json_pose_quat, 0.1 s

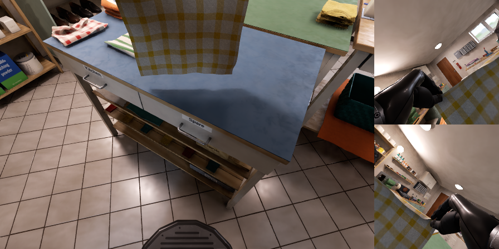R 590 -130 1345, 74 19 -64, 62 15 77, 0, tips 15 36 125, 21 51 126, 4 51 125, -12 47 122, -27 49 110. L 595 142 1346, 74 -21 -64, -62 18 -77, 0, tips 14 -38 126, 21 -50 125, 3 -50 125, -12 -46 121, -28 -49 109. Base. Head 0 49. Camera 120 -1 1306, 58 0 -81, 0 -100 0
{"right": {"position": [0.590, -0.130, 1.345], "rotation": [0.259, 0.557, 0.714, 0.336], "gripper": 0.000, "thumb": [0.015, 0.036, 0.125], "index": [0.021, 0.051, 0.126], "middle": [0.004, 0.051, 0.125], "ring": [-0.012, 0.047, 0.122], "little": [-0.027, 0.049, 0.110]}, "left": {"position": [0.595, 0.142, 1.346], "rotation": [0.254, -0.545, 0.724, -0.339], "gripper": 0.000, "thumb": [0.014, -0.038, 0.126], "index": [0.021, -0.050, 0.125], "middle": [0.003, -0.050, 0.125], "ring": [-0.012, -0.046, 0.121], "little": [-0.028, -0.049, 0.109]}, "base": [0.000, 0.000, 0.000], "head": [-0.001, 0.848]}

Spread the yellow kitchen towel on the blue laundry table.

{"right": {"position": [0.589, -0.129, 1.345], "thumb": [0.016, 0.055, 0.119], "index": [0.020, 0.040, 0.122], "middle": [0.005, 0.047, 0.123]}, "left": {"position": [0.595, 0.143, 1.346], "thumb": [0.016, -0.057, 0.119], "index": [0.020, -0.041, 0.122], "middle": [0.004, -0.047, 0.123], "ring": [-0.012, -0.045, 0.121], "little": [-0.028, -0.050, 0.109]}, "base": [0.013, -0.022, 0.120], "head": [-0.001, 0.846]}
